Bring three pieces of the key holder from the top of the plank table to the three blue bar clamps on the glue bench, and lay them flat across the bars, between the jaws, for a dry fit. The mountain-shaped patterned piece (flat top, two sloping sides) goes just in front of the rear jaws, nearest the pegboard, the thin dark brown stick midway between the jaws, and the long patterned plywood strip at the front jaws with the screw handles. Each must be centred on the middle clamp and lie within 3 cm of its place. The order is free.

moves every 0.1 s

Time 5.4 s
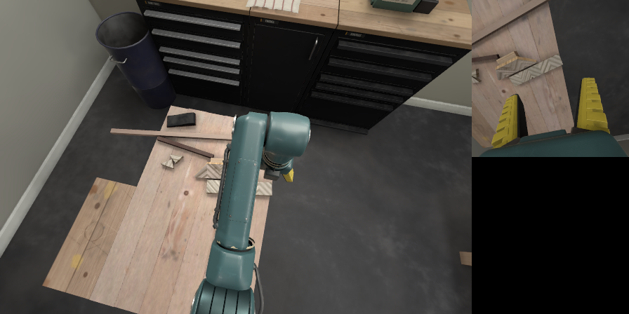C569 R522634288500600500598500478092e495589219

R500500500500500500474
R498506501500508500500
R494516501500521500500
R491525502500532500500
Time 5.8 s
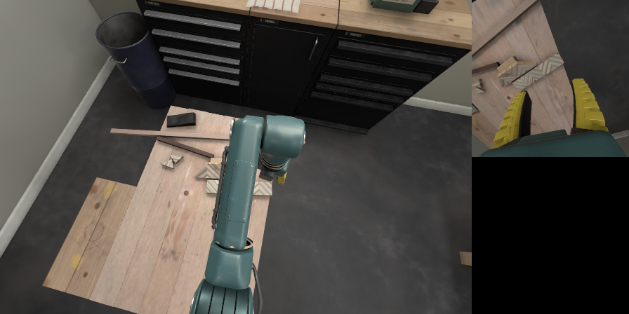C569 R521638288500600500591500459067e495590219

R490529502500538500500
R491531503500541500500
R492532502500542500500
R493532502501542500500
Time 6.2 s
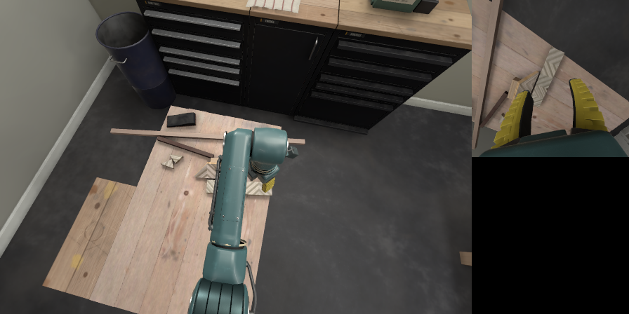C569 R517652289500600499552499414066e493594219

R494532501501542500500
R496531501501540500500
R498527501501535500500
R500518500500524500500
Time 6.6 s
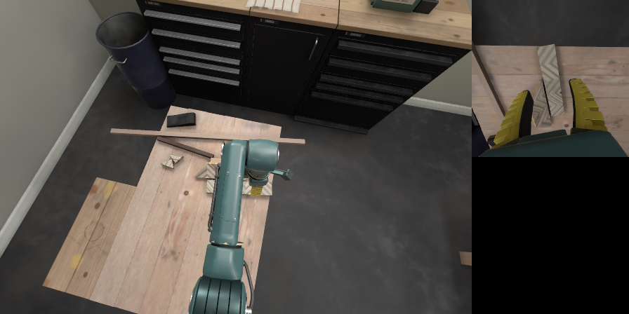C569 R516664289500600500500500400066e493599218

R500508500500511500500
hold
hold
hold
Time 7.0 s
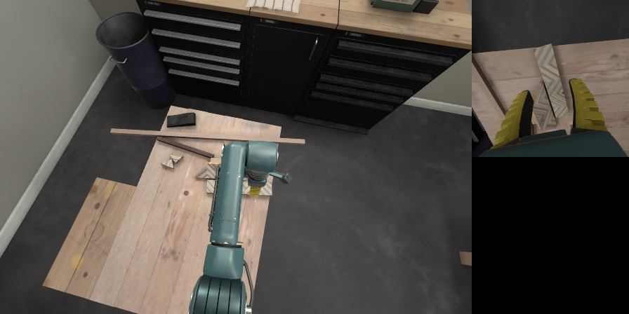C569 R516665289500600500495500400066e493599219

R500502500
R500510500e500510500
R500518500e500519500
R500524500e500524500
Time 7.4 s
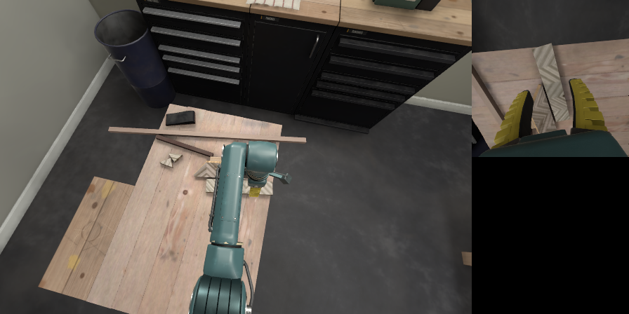C569 R516666289500600500495500400066e493598219

R500524501e500523500
R500522500e500522500
R500515500e500518499
hold
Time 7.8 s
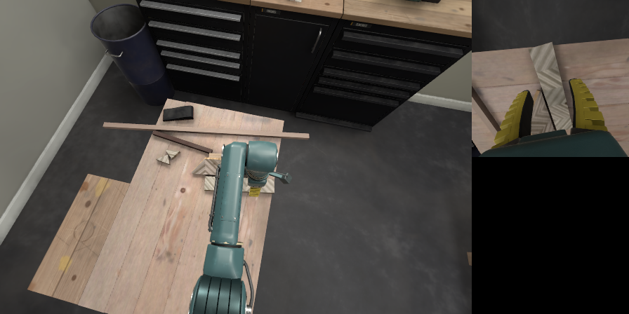C569 R516665289500600500495500400066e493599219

hold
hold
hold
hold
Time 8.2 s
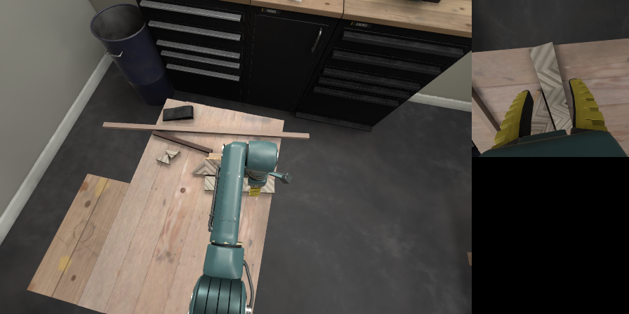C569 R516665289500600500495500400066e493599219

R500508500
R500517500
R500525499
R499527499
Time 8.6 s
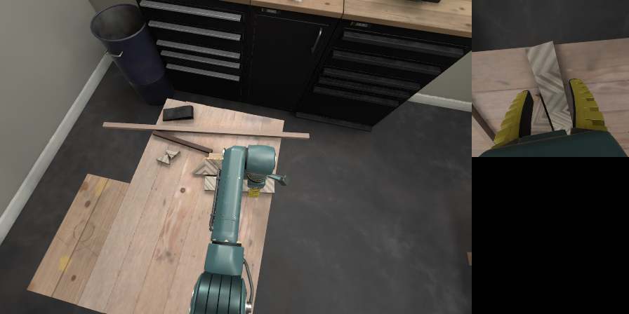C569 R516673289500600499495499400066e493601219

R499523499
R500517500501500500500
R500514500
R500511500
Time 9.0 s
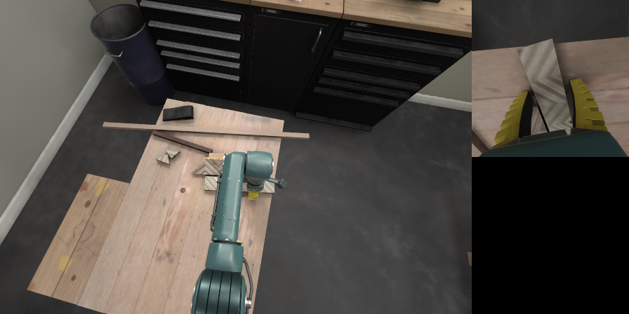C569 R515680289500600500495500400066e493603220

R500506501
hold
hold
hold
R500500500500500500460
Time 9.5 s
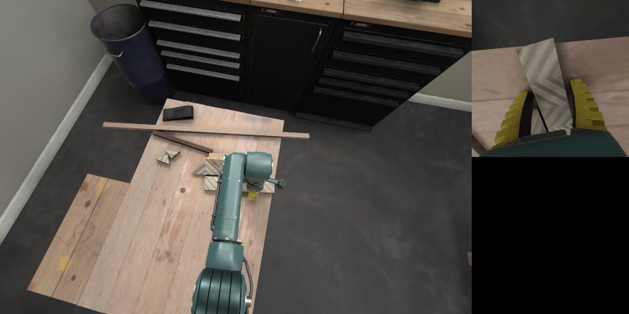C569 R516681289500600500495500400066e493604221

R500500500500500500460
R500500500500500500460
R500501501500500500460
R500501500500500500490
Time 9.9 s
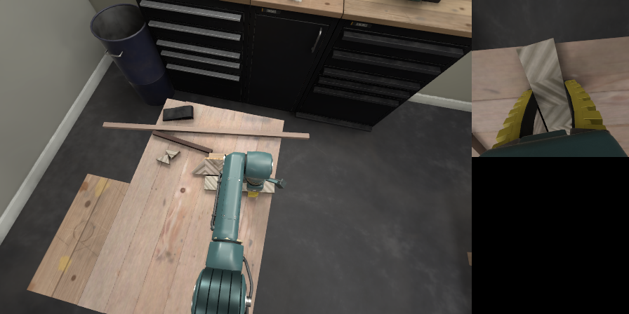C569 R516681289500600500495500400050e493604221

R500501499500500500490
R500501499500500500490
hold
R500497499
R500489499
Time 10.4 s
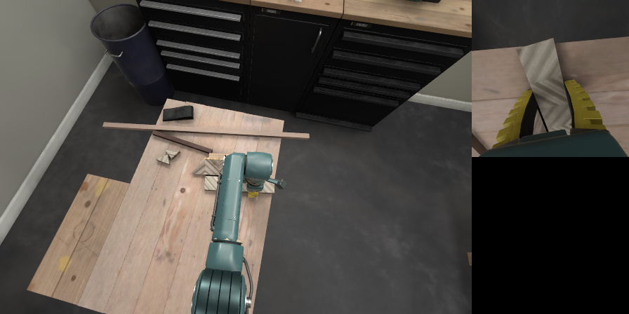C569 R516681289500600500495500400050e493604220

R500478501500498500500
R500468502500495500500
R497462504500490500500
R493457508500486500500
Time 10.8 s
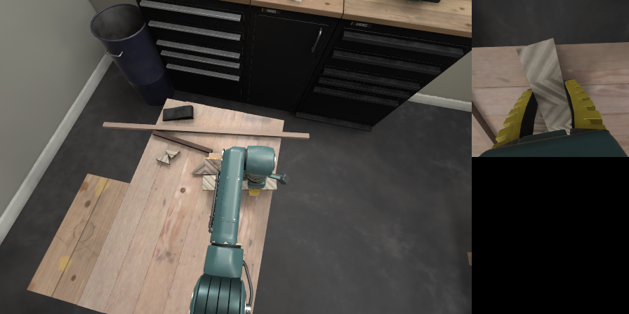C569 R515669290500600501503501400050e492601219

R488455515499484500500
R484455520499483501500
R481457524499483501500
R479459524500483500500
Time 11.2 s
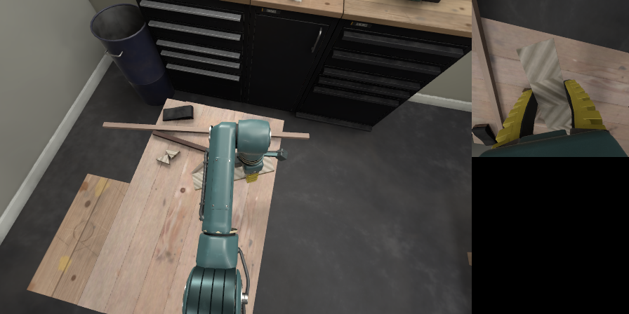C569 R509650297500600500527500404050e491594225

R479459524500483500500
R480459524500483500500
R480459525500483501500
R480460524500483501500
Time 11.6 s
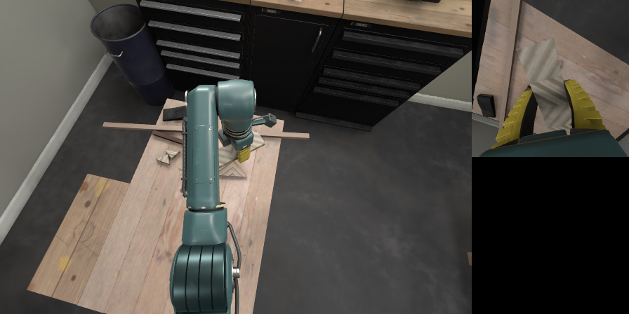C569 R500633308500600500551500414050e487585234

R483465520500486501500
R487473515500489500500
R492484509500493500500
R496493504
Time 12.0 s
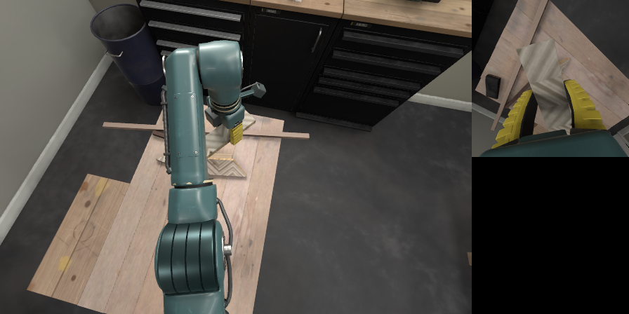C569 R494621314500600500565500424050e485577241

hold
R500500500
hold
B500499499
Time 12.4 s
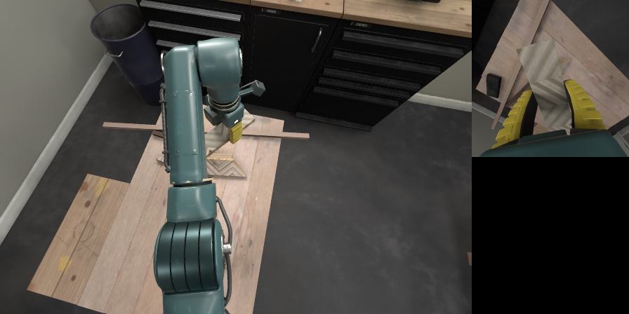C569 R494621315500600500565500424050e485577242

B500496494
B500492487
B500488480
B500483473
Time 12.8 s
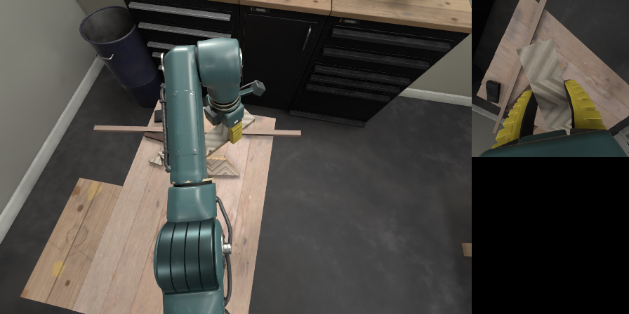C569 R494621315500600500565500424050e483577242

B500479467
B501474460
B503469454
B504464449
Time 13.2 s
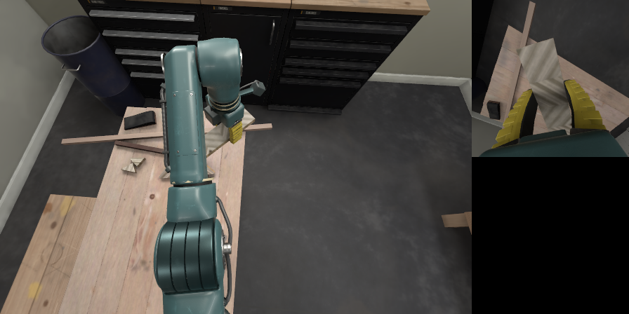C569 R494621315500600500565500424050e482577241

B505460443
B508456438
B512451433
B515447430
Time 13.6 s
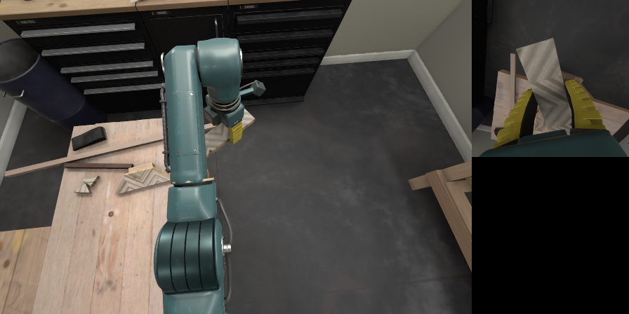C569 R494621315500600500565500424050e480577241

B518443426
B523441422
B528440419
B533439417
